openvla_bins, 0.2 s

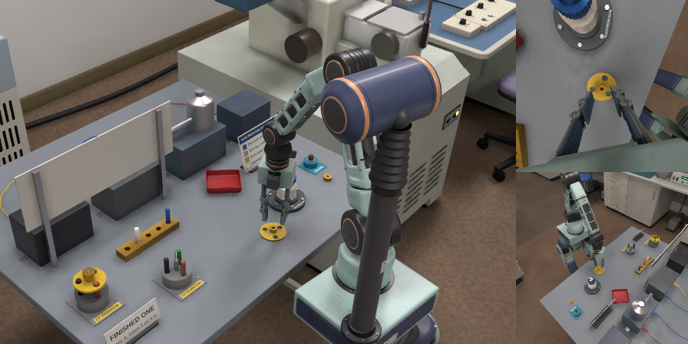R 46 123 1938, -3 81 59, 97 17 -19, 40. Base. Camera 1317, 3 -80 -59

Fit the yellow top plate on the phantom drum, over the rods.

128 135 133 128 128 128 74 128 128 128
